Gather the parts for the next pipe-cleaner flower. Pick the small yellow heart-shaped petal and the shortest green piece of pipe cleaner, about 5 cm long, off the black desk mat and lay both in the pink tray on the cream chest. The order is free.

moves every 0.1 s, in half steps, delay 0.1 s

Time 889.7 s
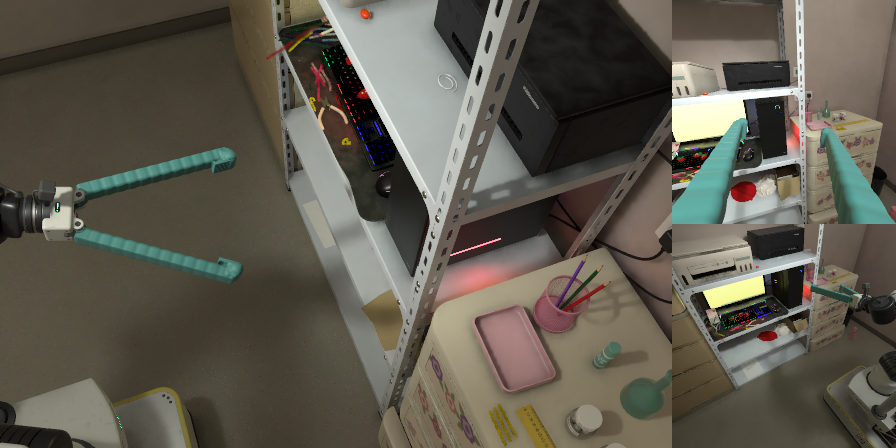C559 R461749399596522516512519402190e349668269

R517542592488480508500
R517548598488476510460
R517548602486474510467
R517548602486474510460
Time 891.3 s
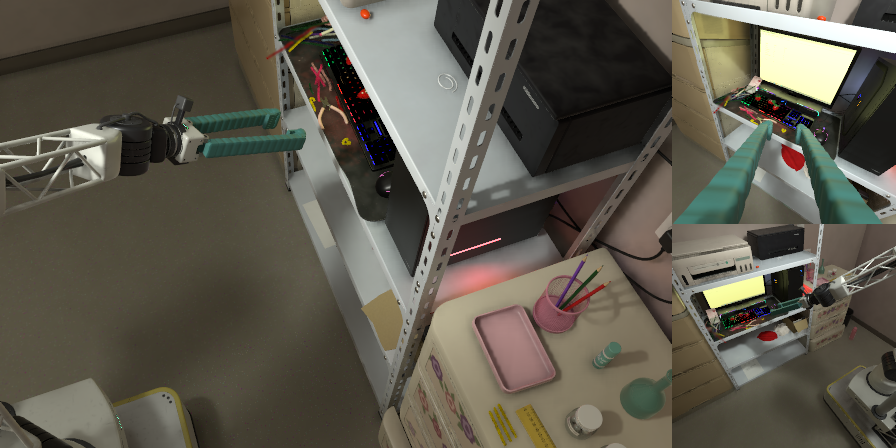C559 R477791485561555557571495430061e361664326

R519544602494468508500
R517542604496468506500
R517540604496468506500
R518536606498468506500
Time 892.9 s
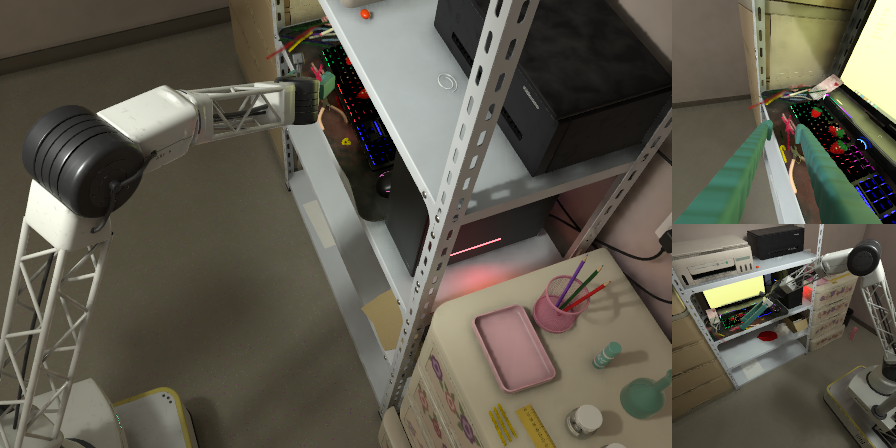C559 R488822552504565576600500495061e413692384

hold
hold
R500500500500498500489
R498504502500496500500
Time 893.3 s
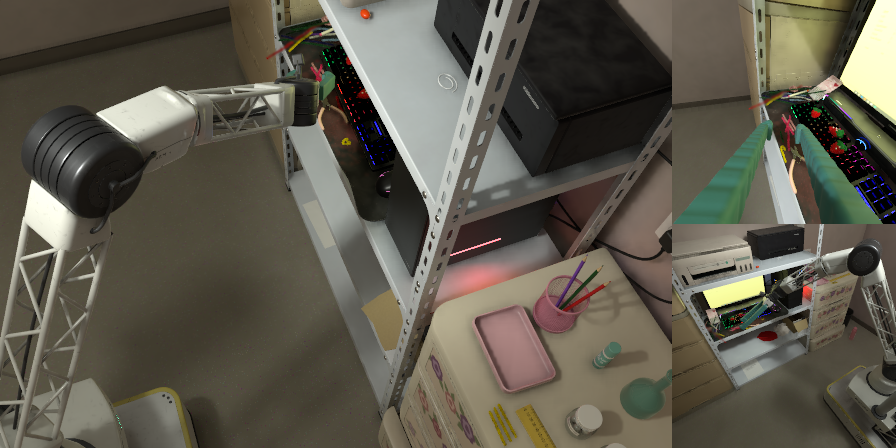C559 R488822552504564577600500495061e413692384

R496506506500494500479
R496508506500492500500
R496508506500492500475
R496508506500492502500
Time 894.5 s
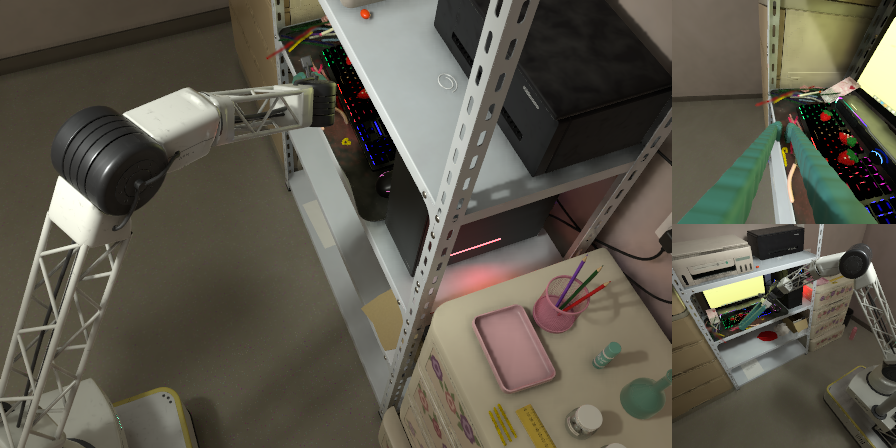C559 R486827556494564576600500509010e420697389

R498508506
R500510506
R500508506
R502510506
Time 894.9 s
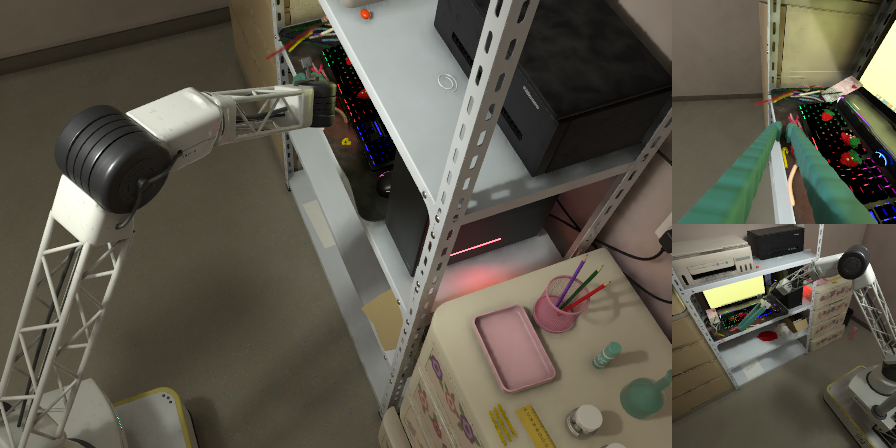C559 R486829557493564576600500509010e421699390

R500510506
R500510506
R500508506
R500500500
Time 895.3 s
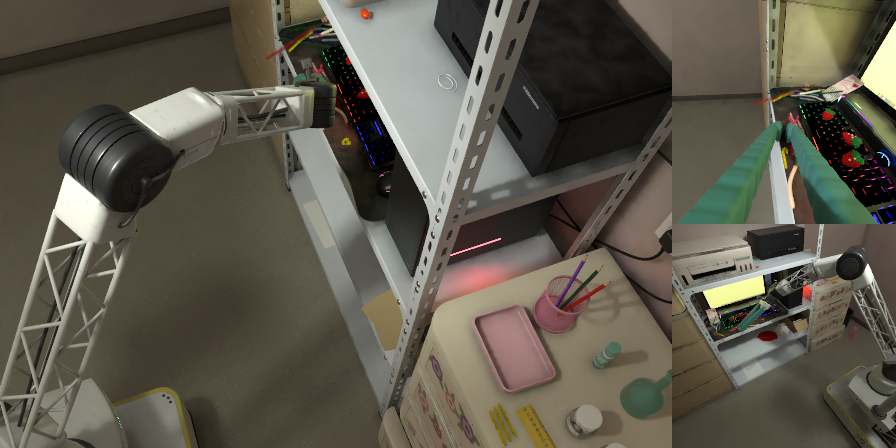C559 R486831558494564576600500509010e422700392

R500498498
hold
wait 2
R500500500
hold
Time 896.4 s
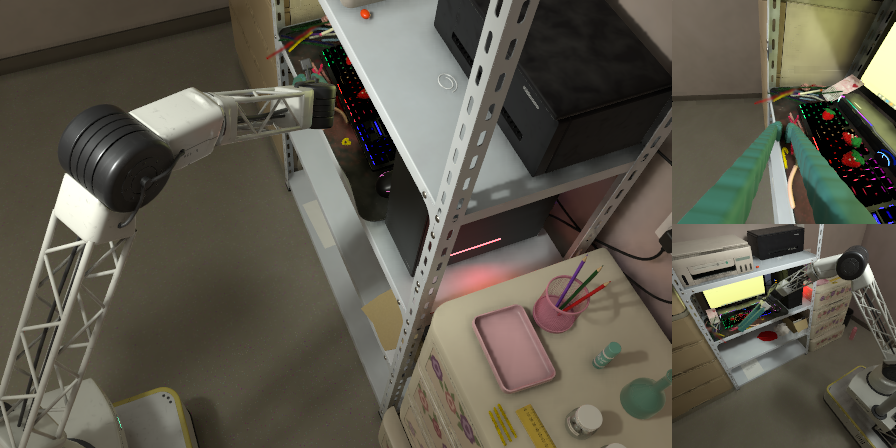C559 R486831558494564577600499508009e422700392

hold
hold
R498506500500500500504
R498500500
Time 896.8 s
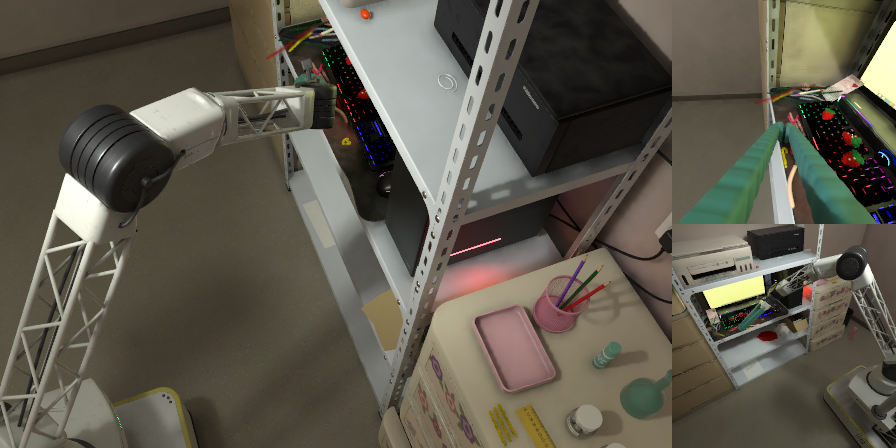C559 R486831558494564577600500509000e422700392

R498496500
hold
R500500498
R500506498
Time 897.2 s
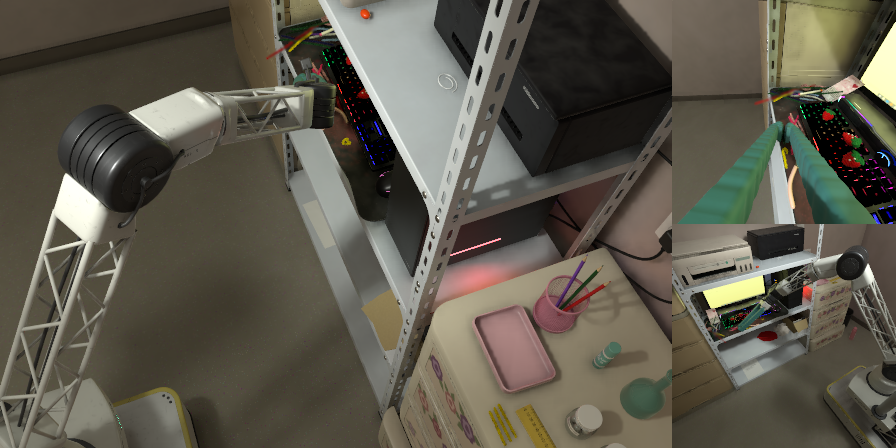C559 R486831558494564577600500509008e421700391

R500508500500500500490
hold
hold
hold
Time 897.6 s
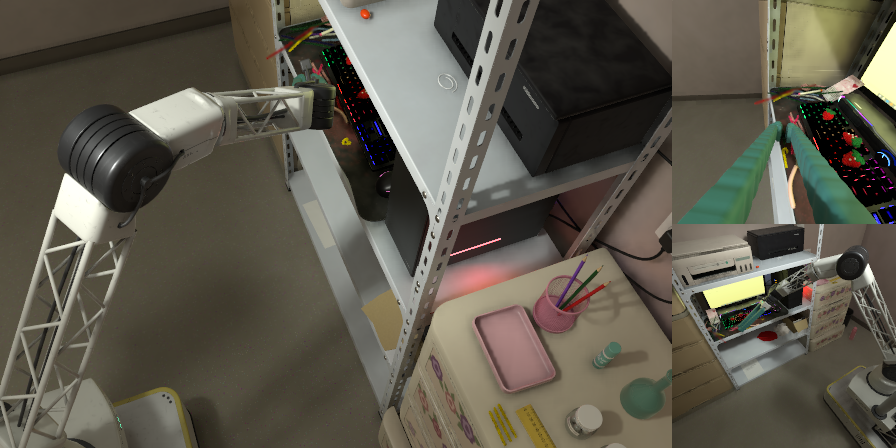C559 R486831558494564577600499509010e421699392

hold
hold
R500506500498500502500
hold
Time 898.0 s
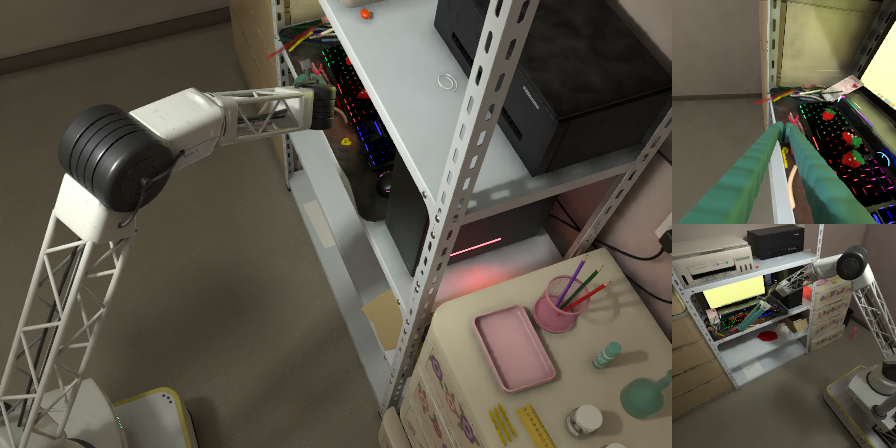C559 R486831558494564577600499509000e422700392

hold
hold
hold
hold
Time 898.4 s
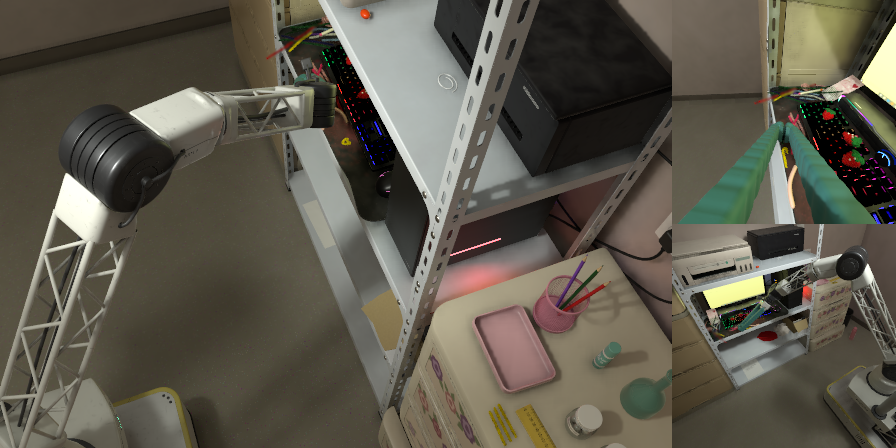C559 R486831558494564576600500509000e422700392

hold
R500496500
R500484498
R500470496
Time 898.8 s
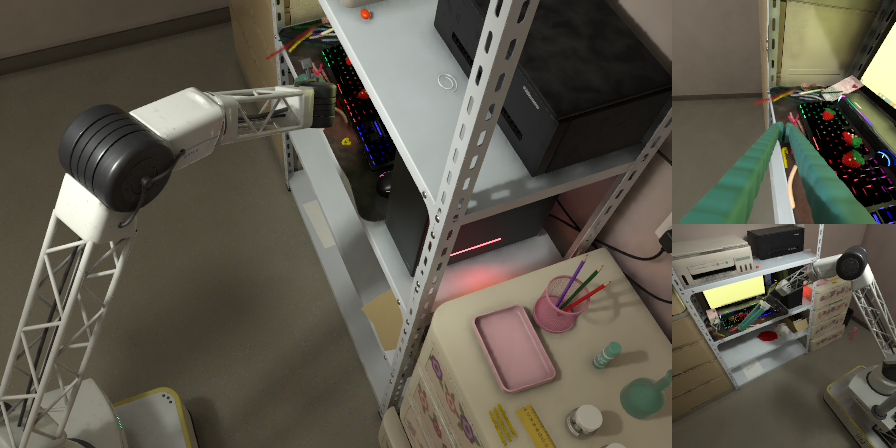C559 R486831558494564576600500509000e422700392

R500464494
R502468492
R502472490
R500482492
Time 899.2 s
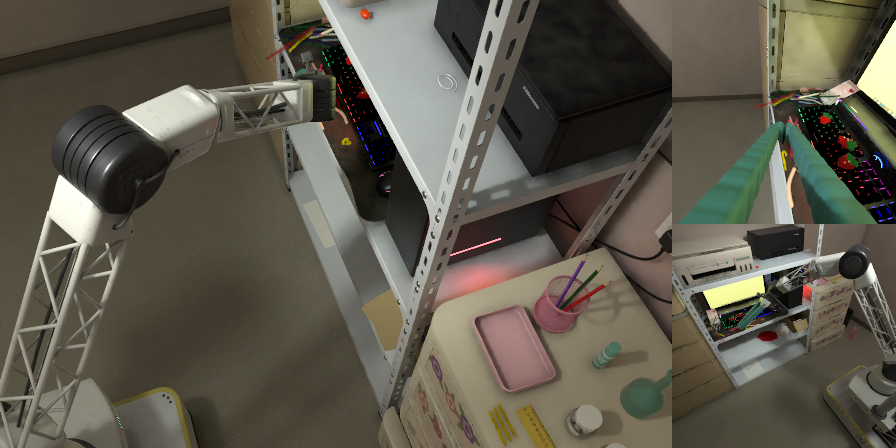C559 R486825557493565576600500509000e420697389

hold
R500500500
hold
hold
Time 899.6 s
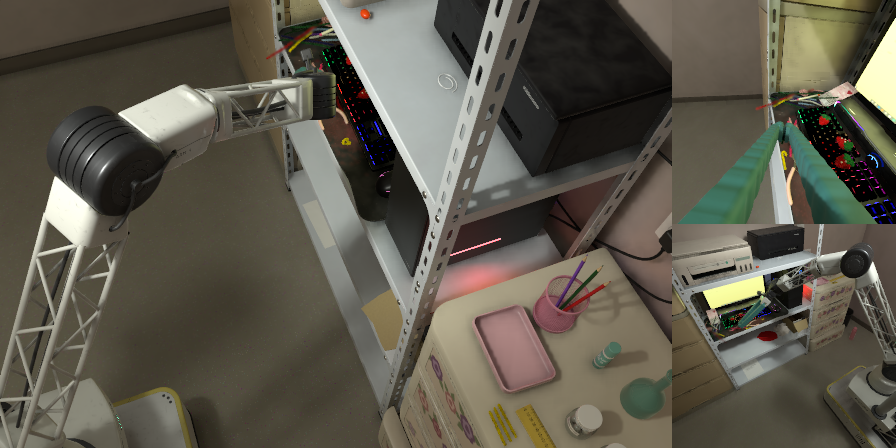C559 R486823556494564576600500509000e419696388

hold
hold
hold
hold
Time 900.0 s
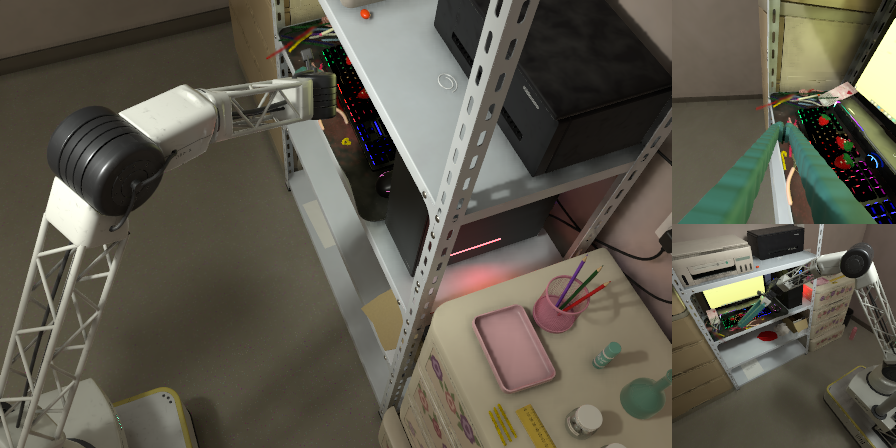C559 R486822556493564576600500509000e419697388

hold
hold
hold
hold
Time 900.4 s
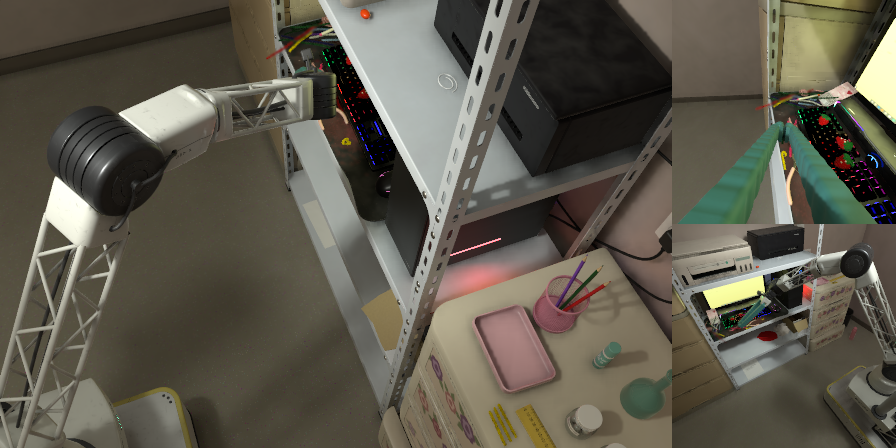C559 R486823556493564576600500509000e419697388

hold
hold
hold
R498492476500502500500
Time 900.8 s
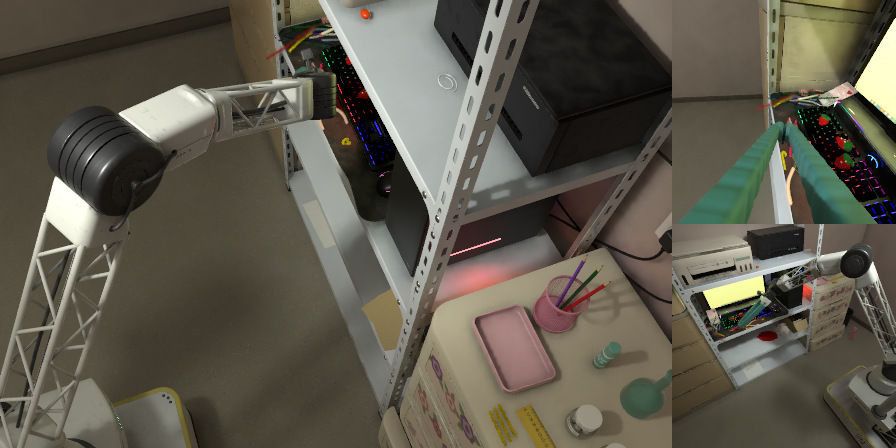C559 R486823556493564576600500509000e419697388

R493482452498504502500
R493470426498506502500
R493472412496508502500
R495466398496510502500
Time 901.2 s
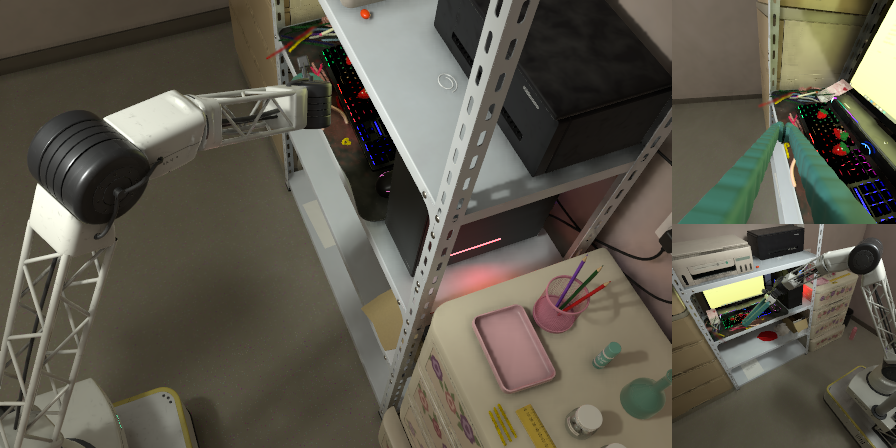C559 R485820548495565576600501506000e416691381

R496466392494510502500
R498468388494510502500
R504470388494512502500
R508472388494514502500
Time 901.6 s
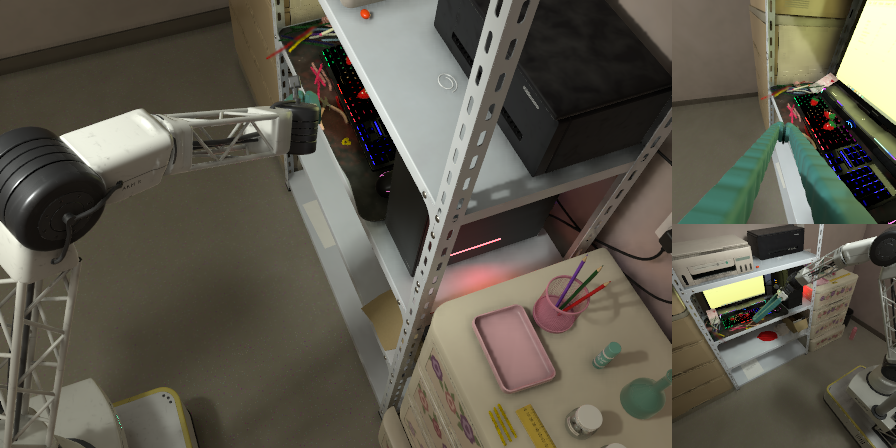C559 R485812522501565576600502497000e407681364

R512474388494514502500
R516474388494514502500
R520478388494514502500
R524480388494514502500
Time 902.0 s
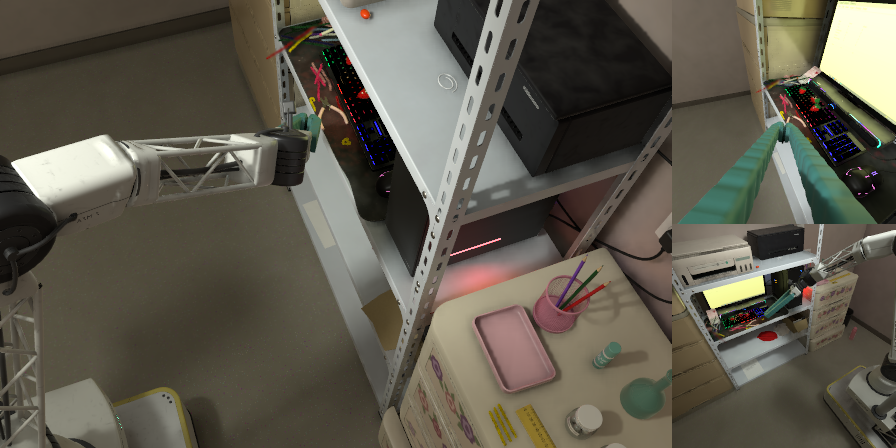C559 R488807501508566575599503487000e397673348

R528482388494516502500
R532486390494518500500
R534486389494518500500
R536488389494518500500
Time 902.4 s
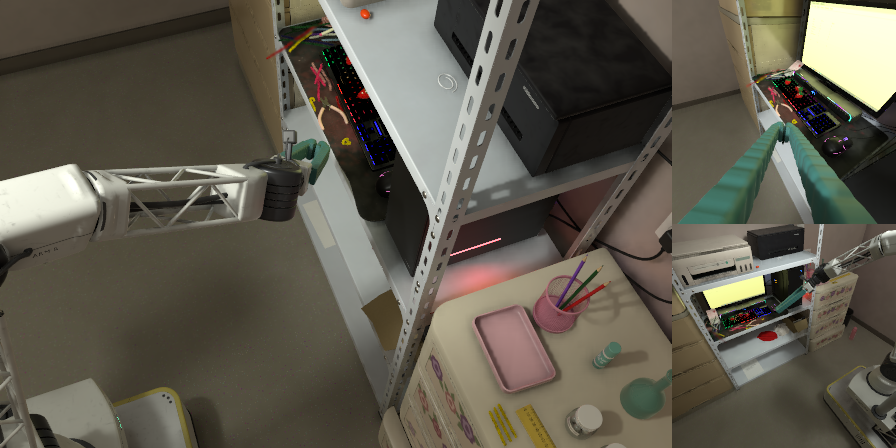C559 R493803478515567573597504476000e388668335

R536488389496520500500
R536486389496520500500
R536488389496520500500
R538488389494520500500
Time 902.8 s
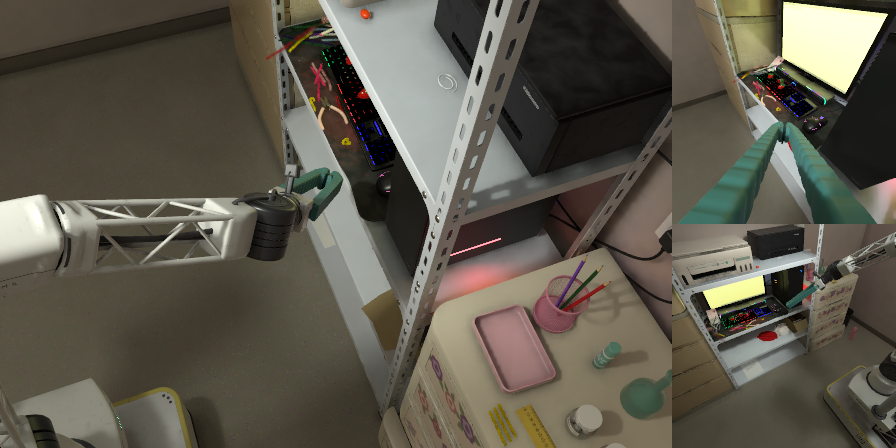C559 R501800455524567570593504464000e379666324

R538488389494522498500
R536486389496522498500
R536486389496522498500
R538488389496522498500
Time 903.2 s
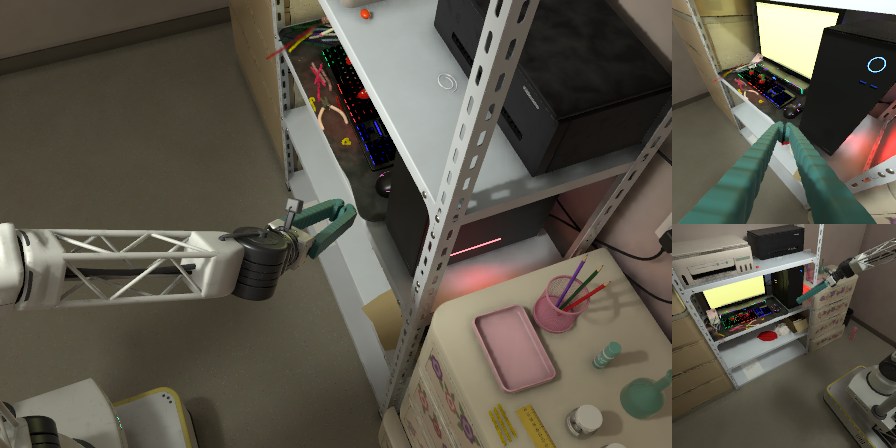C559 R509797429535567565586504450000e370664316

R538488389496524498500
R538488387496524500500
R538488389496524498500
R538488387496524498500
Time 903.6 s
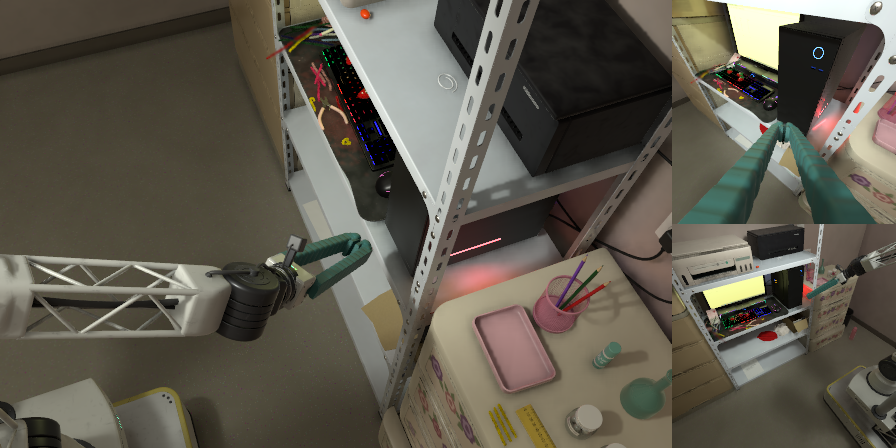C559 R517793406545567560578503438000e362663311

R536488387496524498500
R536488387496524498500
R538488389496524498500
R540488387496524498500
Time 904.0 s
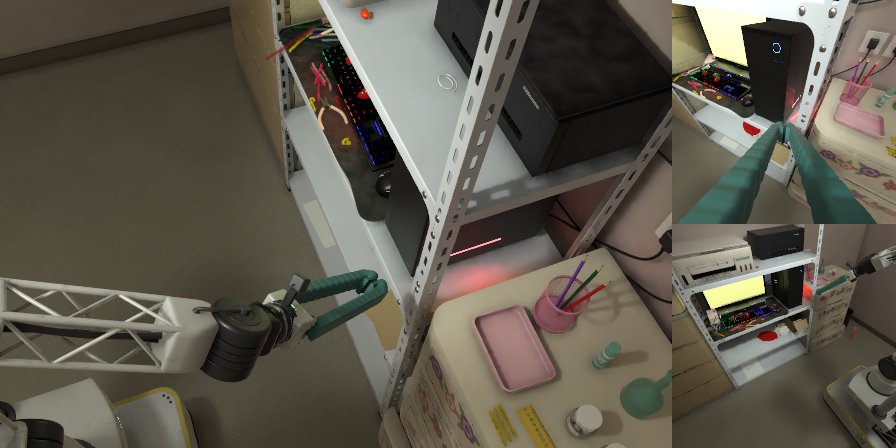C559 R524791383554566552568503427000e355663309

R540488387496524498500
R546488391496524498500
R555488395496524498500
R569492403496522498500
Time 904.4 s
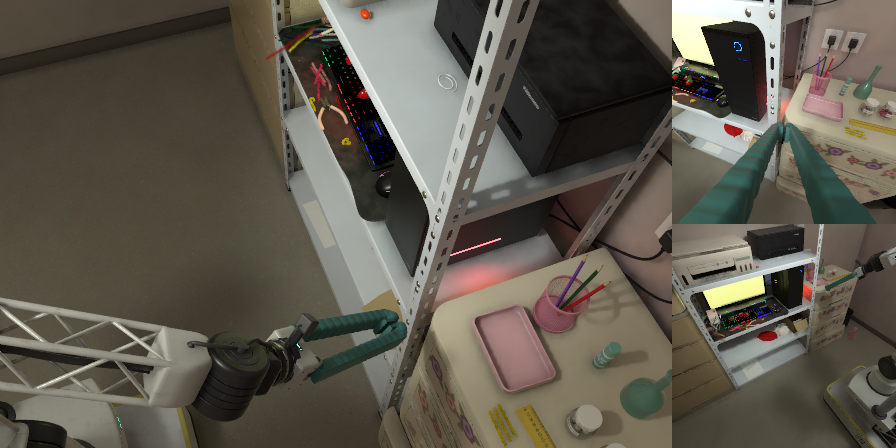C559 R533788360562565544556502417000e352663309

R579494413496520498500
R595498433496516498500
R607500452498512498500
R616504478498510498500
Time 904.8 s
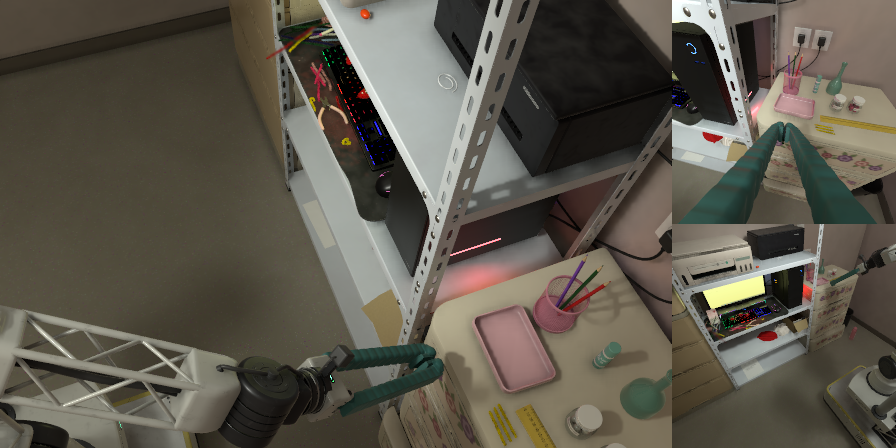C559 R550787344566566536547501412000e362663308

R616506498
R614506518
R610510528500500494500
R597508535
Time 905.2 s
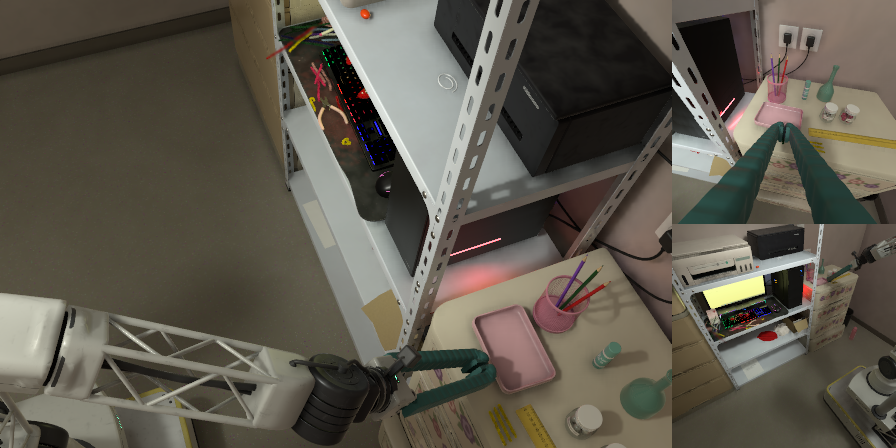C559 R574789344566567534545501411000e384666308

R582506533
R560504529502500494500
R542504521
R522498512
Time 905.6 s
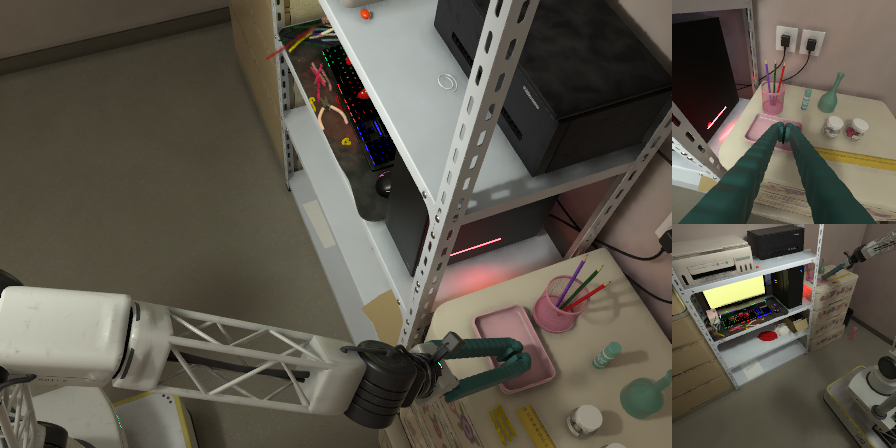C559 R590791350567566534545500411000e400670310

hold
hold
R500500500
hold
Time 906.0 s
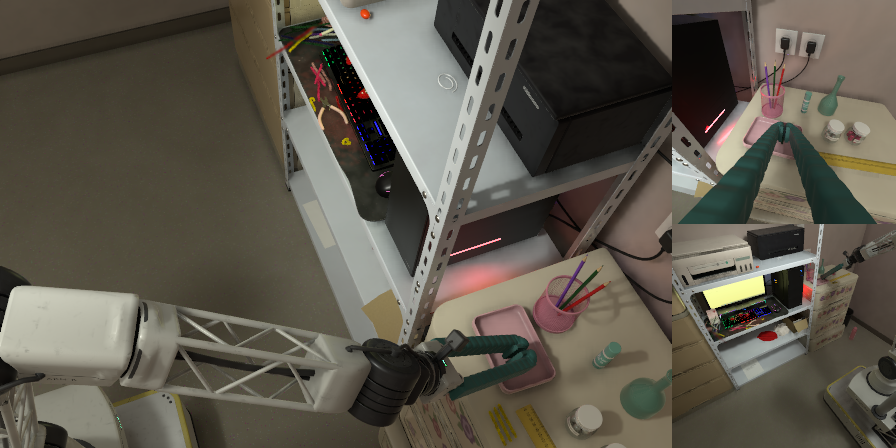C559 R592791351568564534545500411000e402670310

hold
R500498500
hold
hold
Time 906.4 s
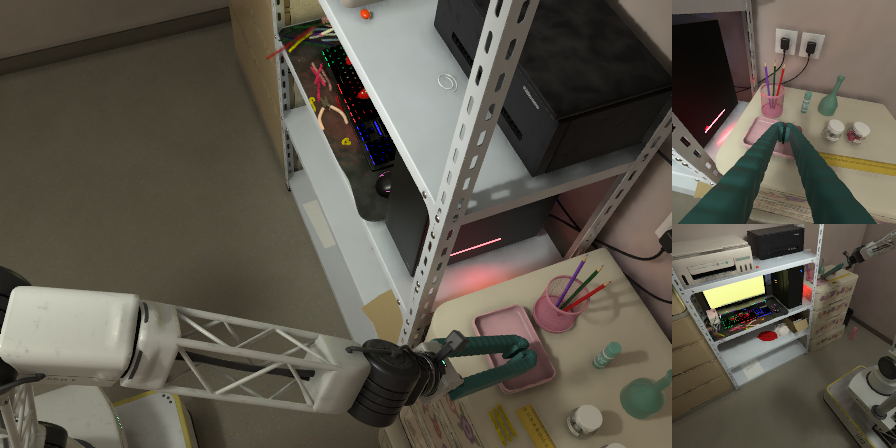C559 R592791351568564535545500411000e402670310

hold
R500504500
R500508502
R502510502
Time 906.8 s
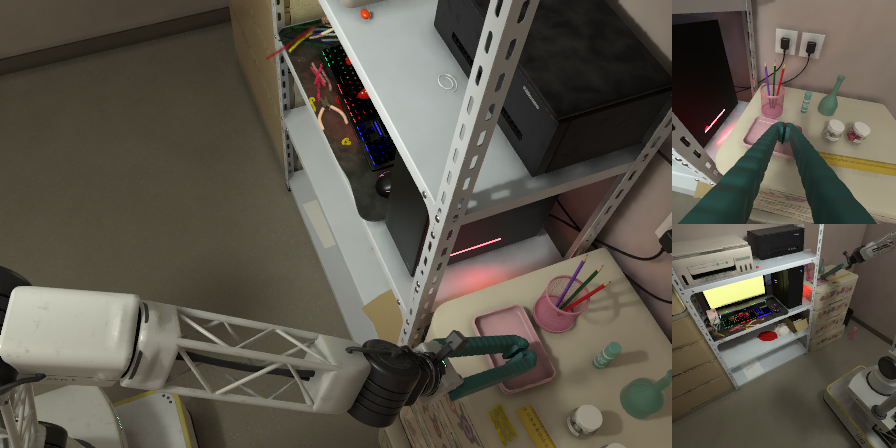C559 R592791351568564535545500411000e403670310

R502510502
R502510502
R502510502
R504510502
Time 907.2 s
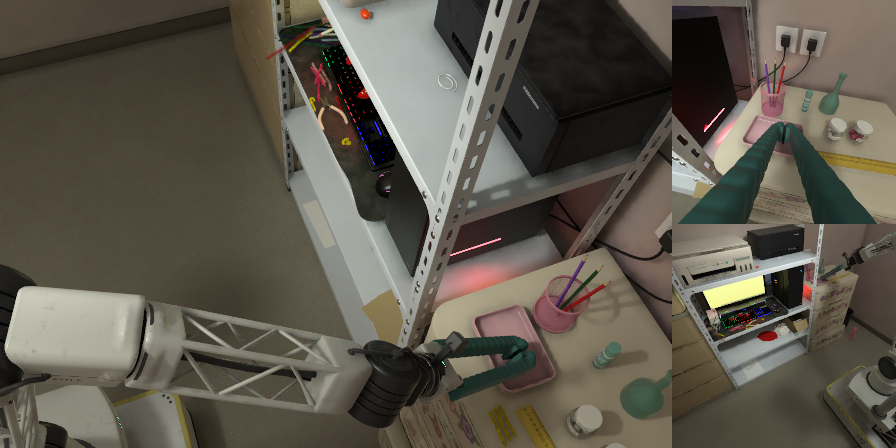C559 R592793352568564535545500411000e404671311

R504510502
R504510502
R504508502
R504508504
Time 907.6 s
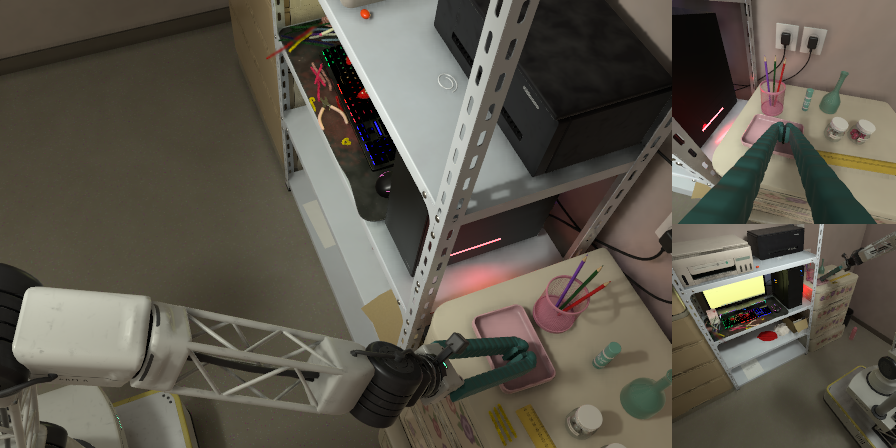C559 R593795352568564535545500411000e405671311

R504508504
R506510502
R506510502
R504508502
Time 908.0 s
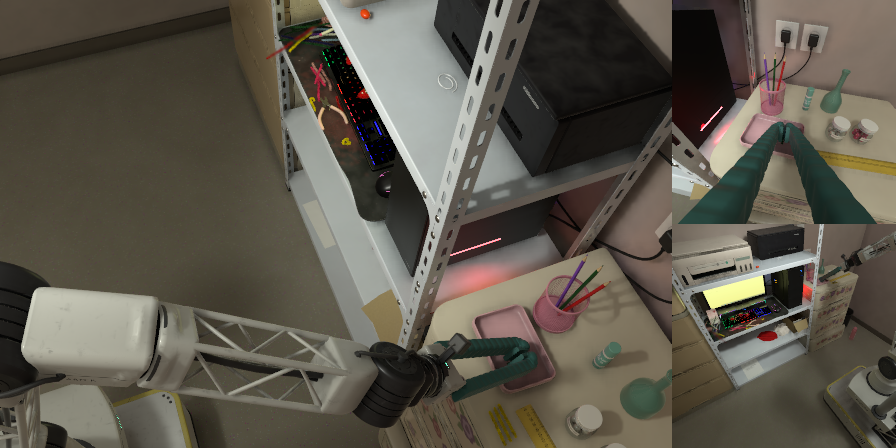C559 R594797353568564534545500411000e407672311

R504506502
R504508502
R504508504
R500500500
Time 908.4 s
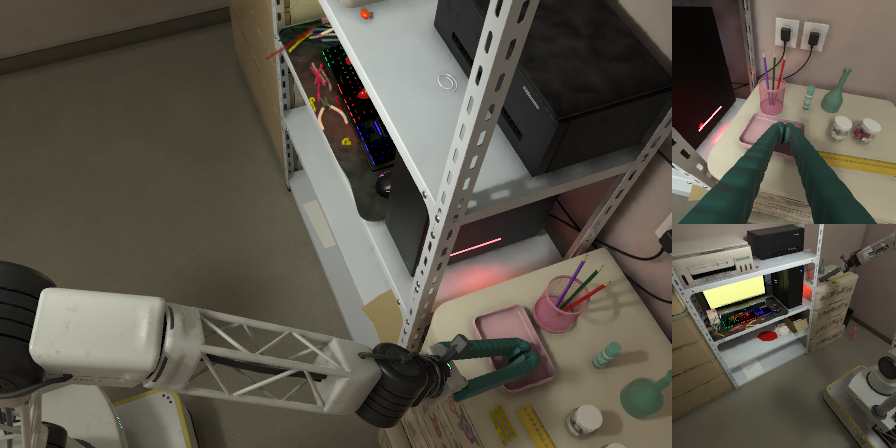C559 R595799353568564535545500411000e409672311

hold
hold
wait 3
R498498502
R498496502500500500510
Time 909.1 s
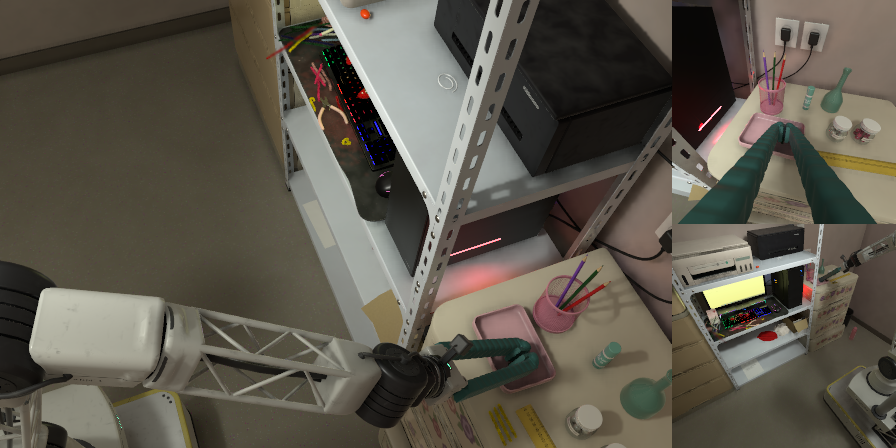C559 R595799353568564535545500411000e409672311

R500496500500500500513
hold
hold
hold
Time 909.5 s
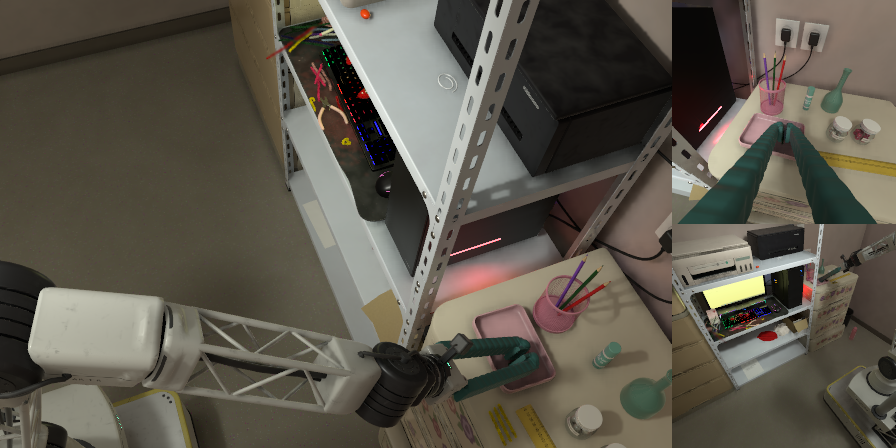C559 R595798353568564535545500411007e408672311

hold
hold
hold
R494478498500502496500
R488456496500504494500
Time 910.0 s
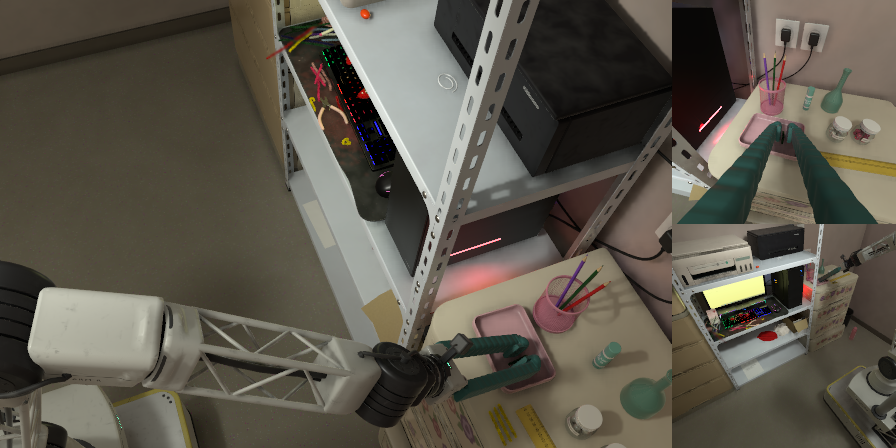C559 R595798353569564535545500411013e408672311

R470446490502508494500
R454458483502510494503
R428468475502510496500
R410482469502512498505
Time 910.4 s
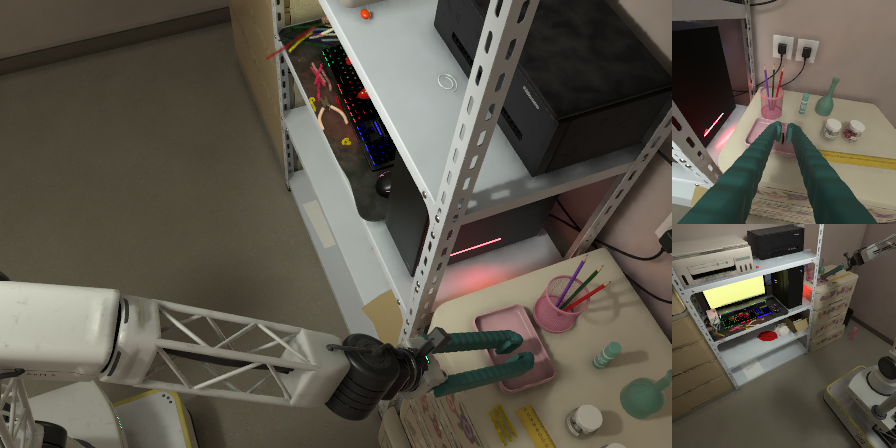C559 R587788350574560531540499408013e397669311

R399490465502514500500
R396492467502514500503
R394496472502514502500
R392498482500512502500
